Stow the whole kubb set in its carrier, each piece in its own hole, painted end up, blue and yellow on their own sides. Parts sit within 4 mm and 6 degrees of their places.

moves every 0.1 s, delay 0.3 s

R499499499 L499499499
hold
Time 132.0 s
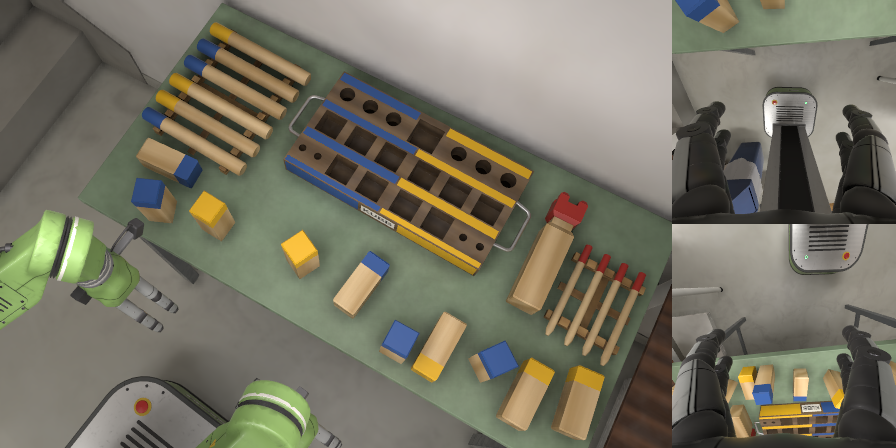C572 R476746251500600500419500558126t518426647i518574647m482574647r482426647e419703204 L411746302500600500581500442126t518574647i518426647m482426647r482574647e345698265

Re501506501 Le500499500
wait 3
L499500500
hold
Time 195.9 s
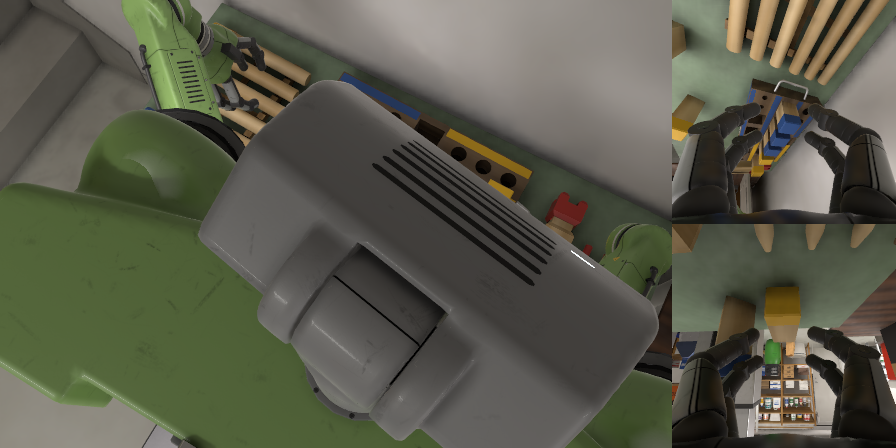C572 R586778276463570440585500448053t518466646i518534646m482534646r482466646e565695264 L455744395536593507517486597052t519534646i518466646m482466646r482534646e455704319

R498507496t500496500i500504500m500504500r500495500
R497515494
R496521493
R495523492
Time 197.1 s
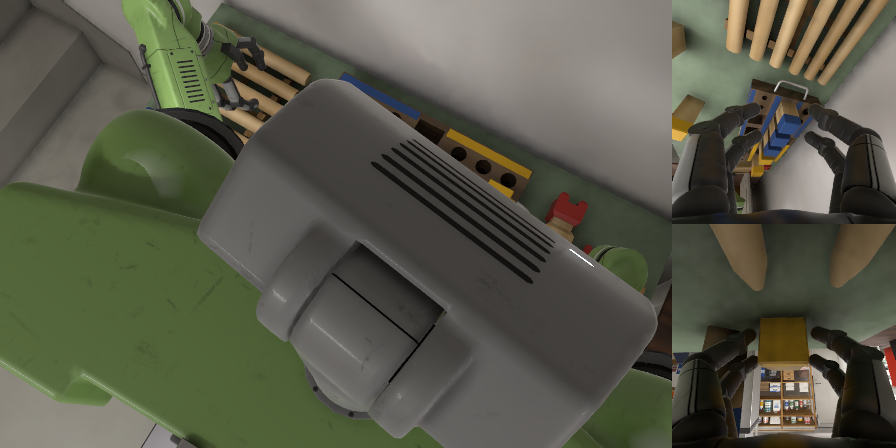C572 R583794272463570439585500448060t518462646i518538646m482538646r482462646e565704263 L455744395536593507517486597052t519534646i518466646m482466647r482534646e455704319

Rt500503500i500497500m500497500r500503500
Rt500508500i500492500m500492500r500508500
Rt500512500i500488500m500488500r500512500
Rt500504500i500497500m500497500r500504500
Rt500504499i500492498m500492498r500508498
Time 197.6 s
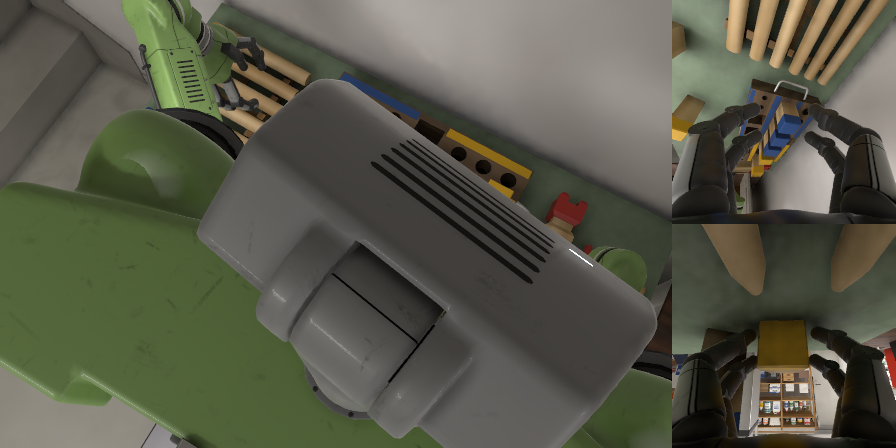C572 R583794271463571440585500448059t518462646i518538646m482538646r482462646e565704263 L455744395536593507517486598052t519534646i518466646m482466647r482534646e455704319

Rt500513496i500479494m500479494r500520495
Rt500522493i500467488m500468488r500531489
Rt500523492i500468488m500468488r500532488
R500498499
R500489499
R500479500t500522493
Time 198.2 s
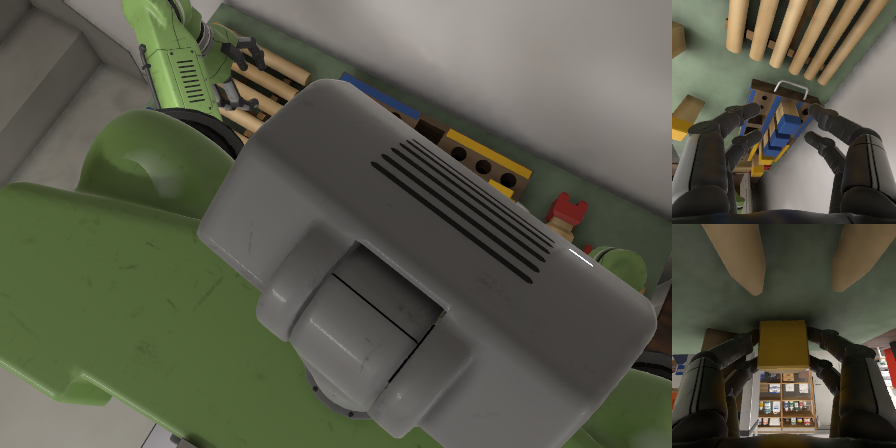C572 R583794271463571440585500448042t518471646i518529646m482529646r482471646e565704263 L455744395536593507517486598052t519534646i518466646m482466646r482534646e455704319

R502470504501499499500
R506464512502497496500
R512465528504495491500
R515470543507492487500
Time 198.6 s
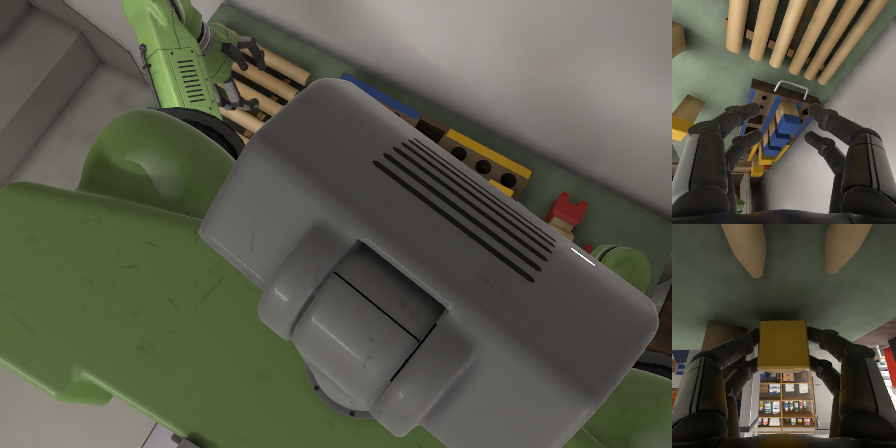C572 R583790272463571440585500448042t518471646i518529646m482529646r482471646e563702262 L455744395536593507517486598052t519534646i518466646m482466646r482534646e455704319

R510476554510492485500
R501480558512493483500e491495509 Le500501500
R485483557514495483500
R471484554516497484500
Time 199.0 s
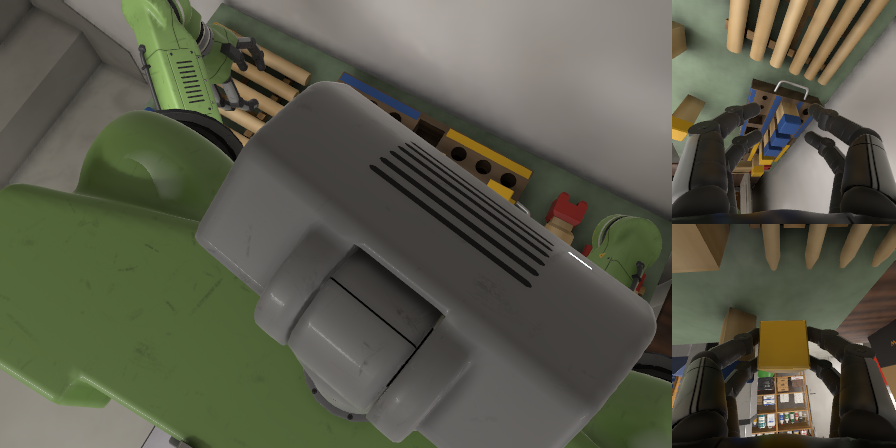C572 R588776283477579443588493454042t518471646i518529646m482529646r482471646e561695262 L455744395536593507517486597052t519534646i518466646m482466647r482534646e455704319

R461483548518499486500
R456483544520499487500
R453483540522499488500
R452483538523500488500
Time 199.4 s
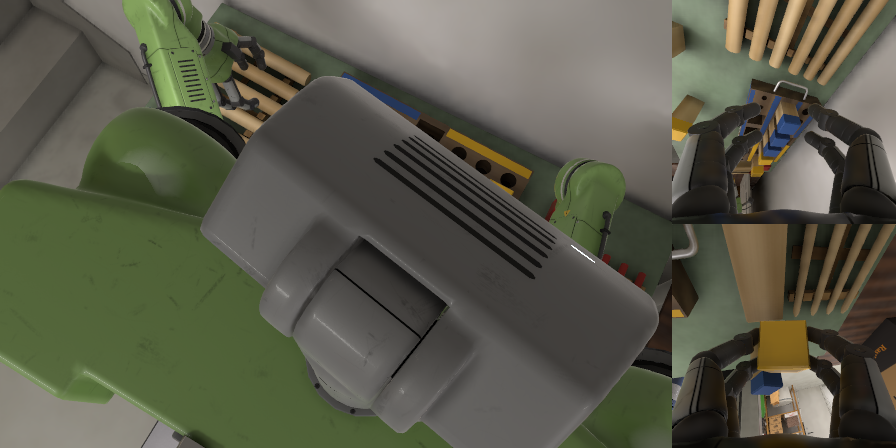C572 R584769308502591459589479459042t518471646i518529646m482529646r482471646e555695263 L455744395536593507517486597052t519534646i518466646m482466647r482534646e455704319

R451482536524500489500
R450483533526499490500
R449484531528498492500
R450486529529498493500
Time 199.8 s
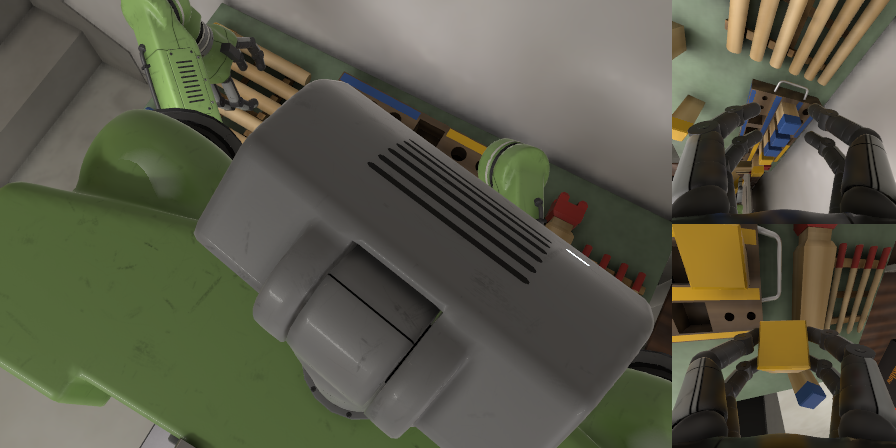C572 R565762326521597488585476453042t518471646i518529646m482529646r482471646e549698257 L454744395536593507517486598052t519534646i518466646m482466646r482534646e455704319

R452488527530498494500
R455492525530497495500
R462502520526496496500
R471511514520496497500
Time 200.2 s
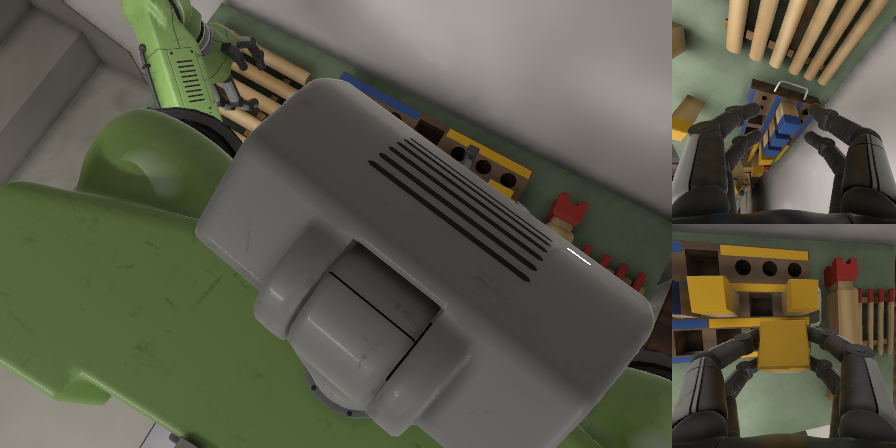C572 R542755343535589530583485446042t518471646i518529646m482529646r482471646e546704251 L455744395536593507517486598052t519534646i518466646m482466646r482534646e455704319

R484518507512498499500
R495518501
R500512499
hold
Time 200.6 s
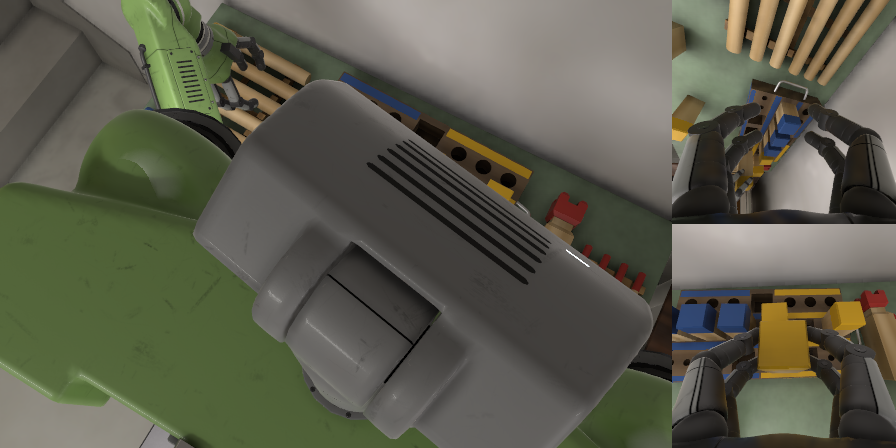C572 R527756352538572558585498447042t518471646i518529646m482529646r482471646e545709250 L454744395536593507517486598052t519534646i518466646m482466647r482534646e455704319

hold
hold
R500502498501500501500
R499505498
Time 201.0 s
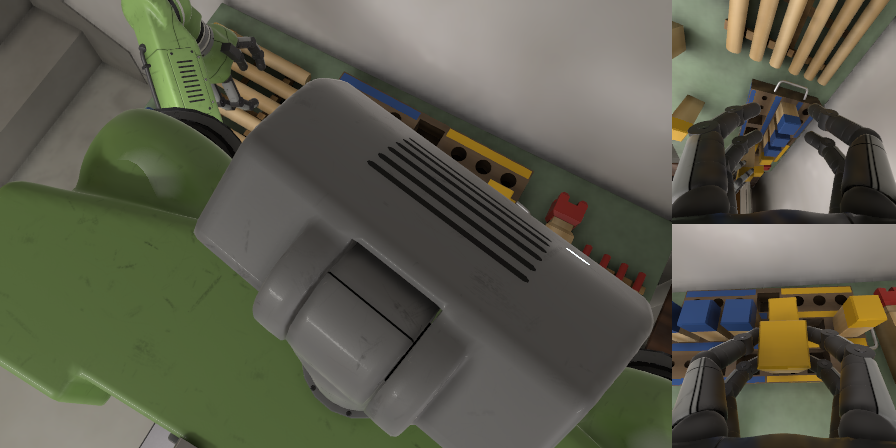C572 R527760352537571560585500447042t518471646i518529646m482529646r482471646e546710250 L455744395536593507517486598052t519534646i518466646m482466646r482534646e455704319

R499507498
R500506498
R501505498
R500505498
